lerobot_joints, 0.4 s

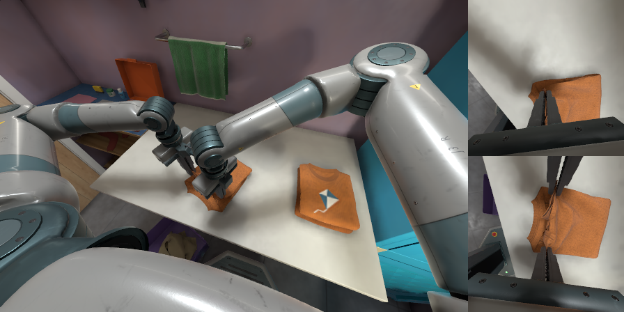R joints 101 -10 -103 118 -92 75 57, 349 144 71, 9 0 -100, 93 -34 9, 3. L joints 72 68 -75 142 83 -87 -38, 400 287 72, 5 -11 -99, 93 -35 8, 6. Torso joints 627. Base. Head 18 50. Camera 128 26 568, 61 20 -77, 31 -95 0
{"right_j1.pos": 101.1, "right_j2.pos": -9.5, "right_j3.pos": -103.4, "right_j4.pos": 118.0, "right_j5.pos": -92.1, "right_j6.pos": 74.7, "right_j7.pos": 57.4, "right_grip.pos": 3, "left_j1.pos": 71.6, "left_j2.pos": 67.9, "left_j3.pos": -75.0, "left_j4.pos": 141.7, "left_j5.pos": 83.2, "left_j6.pos": -87.2, "left_j7.pos": -37.9, "left_grip.pos": 5, "t1.pos": 627.4, "forward.pos": 0.0, "left.pos": 0.0, "turn_left.pos": 0.0, "pan.pos": 17.9, "tilt.pos": 50.1}

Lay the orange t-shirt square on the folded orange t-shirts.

{"right_j1.pos": 100.1, "right_j2.pos": -11.5, "right_j3.pos": -104.7, "right_j4.pos": 118.4, "right_j5.pos": -94.3, "right_j6.pos": 74.6, "right_j7.pos": 60.2, "right_grip.pos": 0, "left_j1.pos": 69.5, "left_j2.pos": 69.2, "left_j3.pos": -75.9, "left_j4.pos": 143.2, "left_j5.pos": 80.2, "left_j6.pos": -85.8, "left_j7.pos": -37.8, "left_grip.pos": 5, "t1.pos": 627.4, "forward.pos": 0.0, "left.pos": 0.0, "turn_left.pos": 0.0, "pan.pos": 17.9, "tilt.pos": 50.1}
